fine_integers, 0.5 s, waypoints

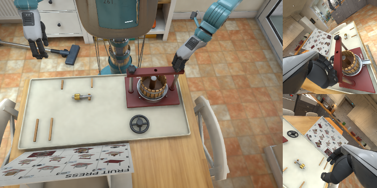R 422 -269 290, 0 0 -100, 100 0 0, 39, tips 15 20 124, 22 74 126, 4 73 125. L 457 236 210, 2 2 -100, -60 80 0, 26, tips 16 -25 124, 21 -66 124, 5 -66 125. Base. Camera 932 -12 860, -47 10 -88, 10 99 6
42205,-26940,29023,22262,22158,11,3873,1534,2000,12399,2155,7399,12563,442,7346,12516,45745,23629,21047,-9851,29570,150,2573,1643,-2544,12406,2068,-6601,12444,450,-6632,12507,0,0,0

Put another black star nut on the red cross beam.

42246,-26908,28921,22292,22149,-3,3907,1534,1947,12399,2149,7416,12559,446,7339,12520,45927,24055,20822,5866,30565,-22,1071,1561,-4770,11716,2011,-5437,12089,489,-5706,12191,2,4,-2
